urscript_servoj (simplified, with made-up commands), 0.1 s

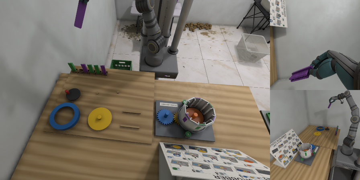R joints -54 -23 -78 46 5 69 -65, 346 -300 1395, 57 -48 -67, 82 35 44, 1, tips 12 32 104, 19 46 105, 5 46 105. Torso joints 479. Base. Camera 830 -87 1621, -53 -4 -85, -8 100 0
servoj([-0.9447, -0.4076, -1.3559, 0.7978, 0.0928, 1.2013, -1.1395])
rq_move(252)
set_thumb([0.012, 0.032, 0.104])
set_index([0.019, 0.046, 0.105])
set_middle([0.005, 0.046, 0.105])
set_torso([0.479])
set_base([0.000, 0.000, 0.0000])

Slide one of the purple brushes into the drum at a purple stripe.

servoj([-0.8101, -0.3211, -1.1525, 0.8504, 0.1348, 1.1608, -1.1066])
rq_move(254)
set_thumb([0.013, 0.042, 0.100])
set_index([0.018, 0.040, 0.103])
set_middle([0.005, 0.040, 0.103])
